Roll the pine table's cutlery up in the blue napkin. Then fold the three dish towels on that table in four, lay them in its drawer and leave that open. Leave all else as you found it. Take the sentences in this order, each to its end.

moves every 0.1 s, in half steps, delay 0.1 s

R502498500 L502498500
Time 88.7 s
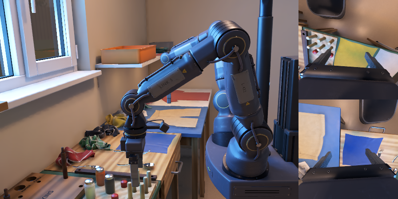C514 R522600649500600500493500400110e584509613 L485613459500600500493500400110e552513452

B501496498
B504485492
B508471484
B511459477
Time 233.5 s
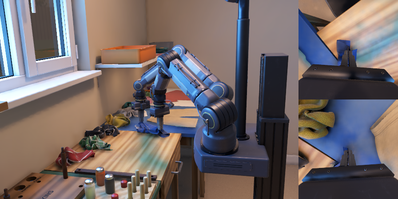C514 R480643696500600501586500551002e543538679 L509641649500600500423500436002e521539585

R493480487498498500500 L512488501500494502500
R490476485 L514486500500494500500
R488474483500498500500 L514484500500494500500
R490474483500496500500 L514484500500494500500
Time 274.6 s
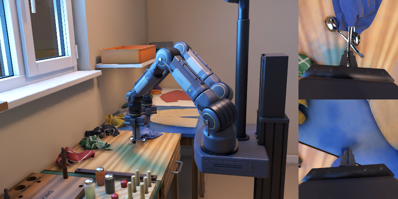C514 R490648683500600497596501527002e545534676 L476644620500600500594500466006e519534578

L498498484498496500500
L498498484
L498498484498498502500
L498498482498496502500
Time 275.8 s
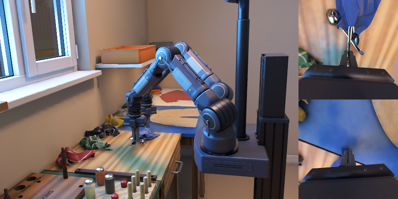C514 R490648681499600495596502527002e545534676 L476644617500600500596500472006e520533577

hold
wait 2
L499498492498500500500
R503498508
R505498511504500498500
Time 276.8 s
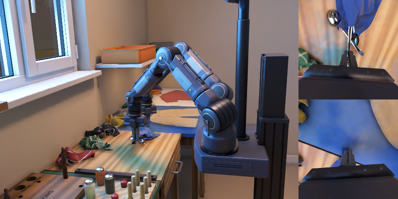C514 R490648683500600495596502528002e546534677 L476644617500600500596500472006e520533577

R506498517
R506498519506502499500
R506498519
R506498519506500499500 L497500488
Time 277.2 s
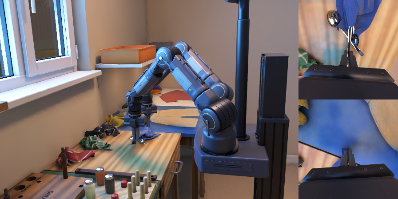C514 R490648684499600496596502527002e546534677 L476644617500600501596500472006e520533577

R508498521
R508498523
R508498523508500499500
R510498523
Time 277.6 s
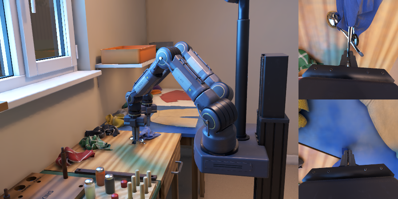C514 R491647686499600496596502528002e547534677 L476644618500600501596500472006e520533577

R509498525
R509498525
R502498498500500500500 L500498498500500500500
hold
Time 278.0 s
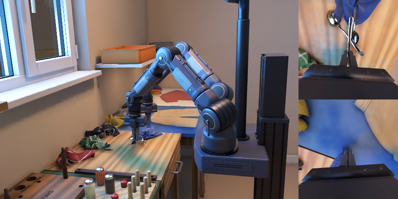C514 R492647689500600499596501527002e547534677 L475644616500600500596500473006e519533577

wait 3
L502498498
hold
L496494502
L487486505
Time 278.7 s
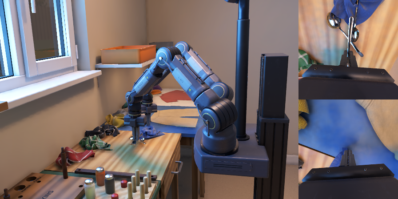C514 R491647687499600496596502528002e547534677 L476644618500600501596500472006e519533577

L475484509498498500500
L466484516
R500498498 L463490526498498500500
L464496532500498502500
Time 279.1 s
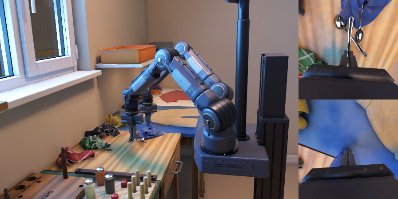C514 R491647687499600496596502528002e547534677 L469641623500600500596500474006e517538579

L466500535
L470500539502498500500
L474502539
L473502541
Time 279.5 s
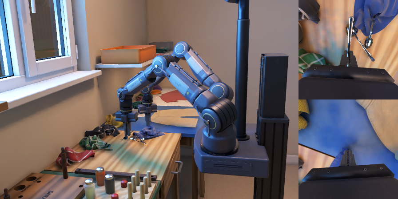C514 R491647687499600496596502528002e547534677 L463641630500600500597500475006e513546584

L475506542
L479510542
L486522535
L489532525
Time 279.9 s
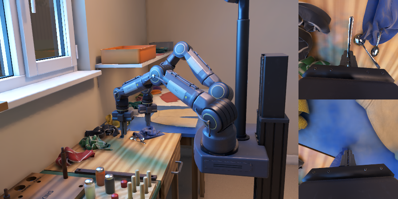C514 R491647687499600496596502528002e547534677 L457643639500600500597500475006e510559589

L495534513
L499526506
L502514500
hold
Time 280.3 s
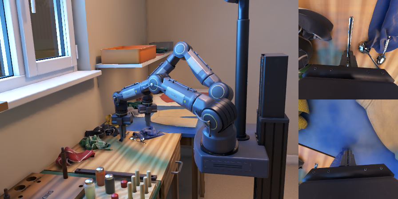C514 R491647686499600496596502528002e547534677 L456650643500600500597500475006e509565590

hold
hold
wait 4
L502498498500498500514
hold
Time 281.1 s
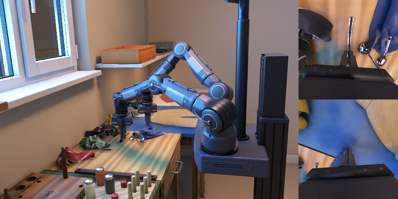C514 R491647687499600496596502528002e547534677 L456650642500600500597500475006e509565590

hold
hold
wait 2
L502486496
L505470494
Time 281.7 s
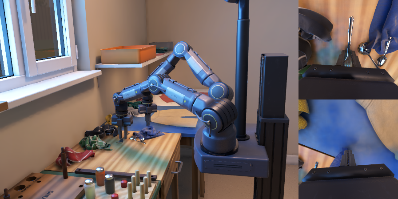C514 R491647687499600496596502528002e547534677 L456650642500600500597500476020e509564590

L511454493498502502500
L521446492
L539456490500502500500
L556472488500504500500
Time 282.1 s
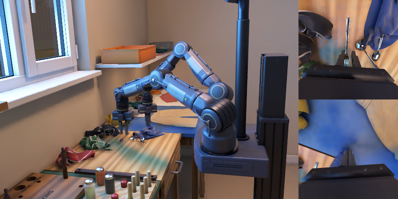C514 R491647687499600496596502528002e547534677 L459641641499600500597500475020e514554589

L564484487500504500500
L564488489500504500500
L564496489500504500500
L565504491500504500500
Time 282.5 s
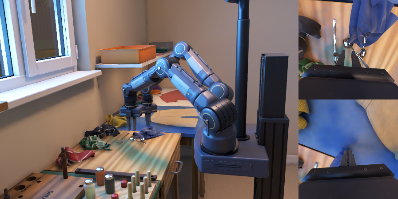C514 R491647687499600496596502528002e547534677 L473638639499600500596501472020e522542588

L561514493500504498500
L555522496500504498500
L536526500500504500500
L522526502
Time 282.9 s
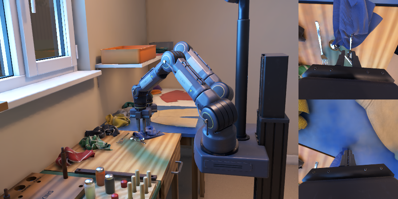C514 R491647686499600496596502528002e547534677 L485642638500600500595500469020e527539588

L508516499
hold
hold
hold
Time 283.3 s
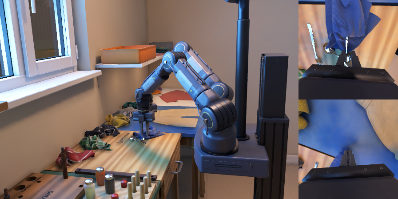C514 R491647686499600496596502528002e547534677 L487645639500600500595500468020e527540589

L498504498500498500500
L498510498500496500500
L496518498500494500500
L494520497502494500500
L494518497502494500500
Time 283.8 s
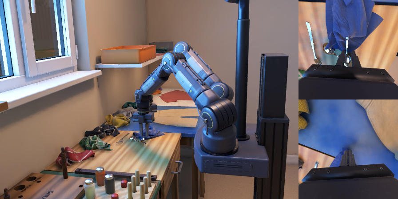C514 R491647687499600496596502528002e547534677 L486648639500600500596500471020e526542590

L496512498500496500500
L498506498
hold
hold
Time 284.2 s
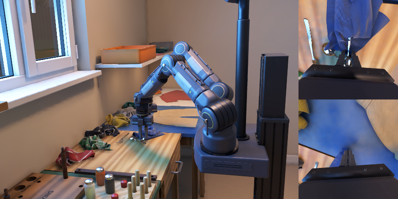C514 R491647687499600496596502528002e547534677 L485650638500600500596500474020e525543591

L502498498500500500490
L502498498500500500490
L502498498500500500490
L502498498500500500491
L500498498502500500495
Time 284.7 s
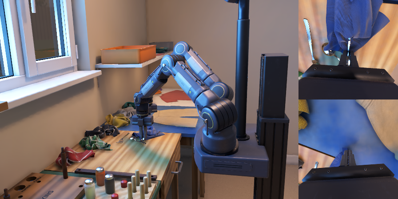C514 R491647687499600496596502528002e547534677 L485650638500600500596500474010e525543591

L500498498502500500495
L500498498500500500495
hold
hold
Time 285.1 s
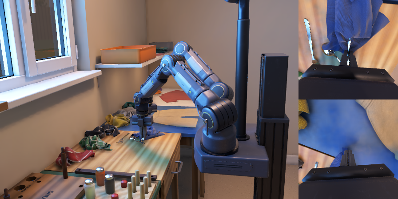C514 R491647687499600496596502528002e547534677 L485650638500600500596500474005e525543591

hold
hold
L502498498500500500490
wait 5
L500494496
L500490496
L500488496
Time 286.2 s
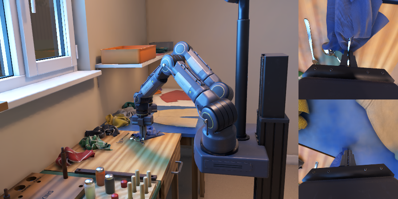C514 R491647687499600496596502528002e547534677 L485649638500600500596500474005e525543590

L501486494
L501486494
L501488492
L501490492
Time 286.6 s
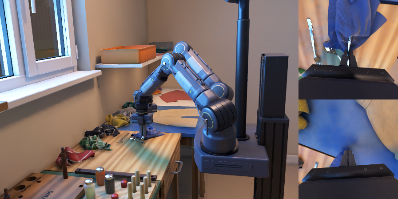C514 R491647687499600496596502528002e547534677 L485647637500600500596500474005e525541589

L501490490
L499492488
L499492488500498500500
L499494488
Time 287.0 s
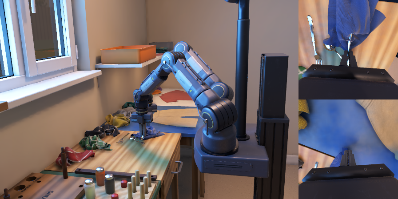C514 R491647686499600496596502528002e547534677 L484645635500600500597500474005e525539588

L499496488500498500500
L499496488502498500500
L499494488502496500500
L499494488
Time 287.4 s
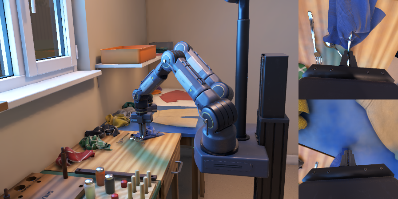C514 R491647686499600496596502528002e547534677 L484645633500600501597500476005e525538586

L500496486500498500500
L500498486500498500500
L498498486
L497496488500498500500
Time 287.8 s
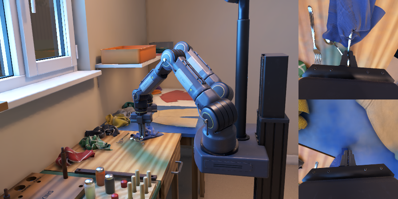C514 R491647686499600496596502528002e547534677 L484644631500600500597500477005e525536585

L499496488
L499498488500498500500
L500498486
L500498486500498500500
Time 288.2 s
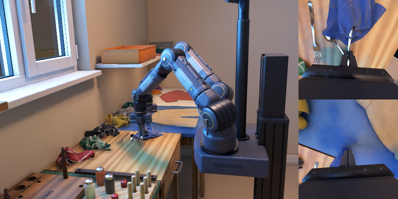C514 R491647687499600496596502528002e547534677 L483644628500600500598500479005e525535584

L500498486
L499498488500498500500
L499498488
L499498488500498500500
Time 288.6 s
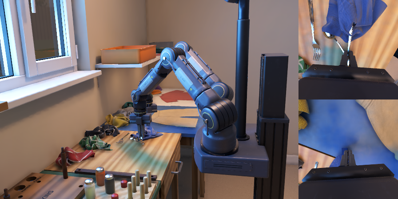C514 R491647686499600496596502528002e547534677 L483644626500600500598500480005e525534583

L500498486
L500498486
L497498488
L497498488500498502500
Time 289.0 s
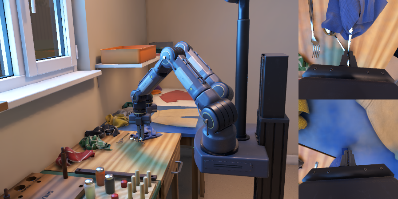C514 R491647686499600496596502528002e547534677 L482644624500600500598500481005e524534582

L500498486
L502498486
L499498488
L497498488
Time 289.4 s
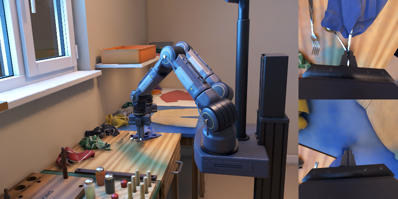C514 R491647686499600496596502528002e547534677 L482644621500600500598500481005e524533581

L498498486500498500500
L500498486
L499498488
L499498488
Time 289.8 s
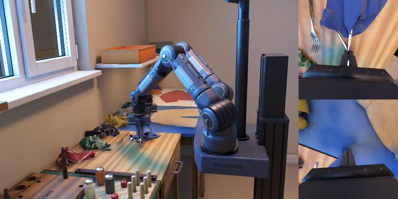C514 R491647686499600496596502528002e547534677 L481644619500600500598500482005e524532579

hold
hold
hold
L500498496
L499498492
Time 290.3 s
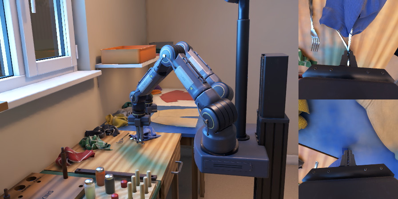C514 R491647686499600496596502528002e547534677 L481644618500600500598500482005e524532579

L499498488
L500498486
L500498486
L500498486
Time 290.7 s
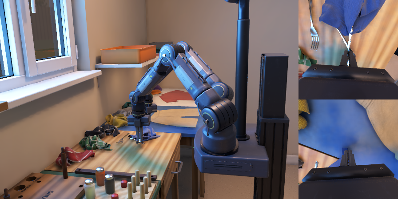C514 R491647686499600496596502528002e547534677 L481644616500600500598500482005e523531578

L500498486
L500498486
L500498484
L498498484
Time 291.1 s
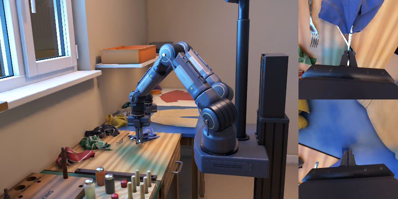C514 R491647686499600496596502528002e547534677 L480643614500600501598500482005e523530576

L498498484
L498498484
L498500482498498500500
L498500482
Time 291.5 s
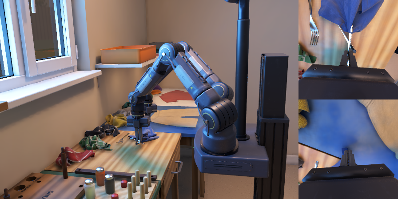C514 R491647686499600495596502528002e547534678 L480643612500600501598500483005e523529575

L500498482
L500498480
L498500478
L496500477
